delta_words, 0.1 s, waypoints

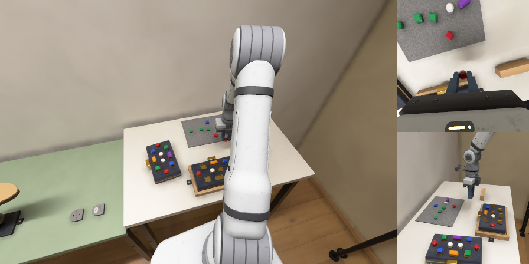R 135 684 599, 0 100 1, 100 0 7, 19. Base. Camera 778, 0 73 68, 100 0 0

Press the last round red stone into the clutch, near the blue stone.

R right 19 down 2 near 92 tipnear 1 ccw 7 close 19 B500500500
